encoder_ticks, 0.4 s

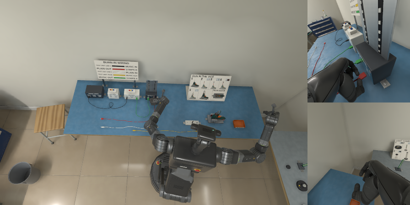R joints 32 63 15 100 35 -95 80, 460 -600 420, 63 13 -77, 19 -98 -1, 13, tips 18 27 106, 17 67 108, 6 44 74, -10 40 66, -22 39 60. L joints 39 22 -33 66 -5 -90 120, 580 365 33, 35 3 -94, 10 -100 1, 4, tips 18 -33 107, 18 -59 108, 7 -45 63, -10 -43 56, -22 -42 50. Torso joints 367. Base. Camera -375 279 1710, 49 4 -87, 18 -98 5
2409,2768,2222,3191,2446,963,2964,13,18,27,106,17,67,108,6,44,74,-10,40,66,-22,39,60,2489,2301,1670,2797,1990,1019,3411,4,18,-33,107,18,-59,108,7,-45,63,-10,-43,56,-22,-42,50,367,0,0,2048

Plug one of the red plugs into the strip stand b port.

2410,2768,2221,3190,2446,964,2964,13,18,26,106,17,67,108,6,43,74,-10,40,66,-21,39,59,2501,2294,1670,2773,1989,1031,3408,0,18,-36,104,19,-53,105,7,-45,63,-11,-43,55,-21,-42,51,367,0,0,2048
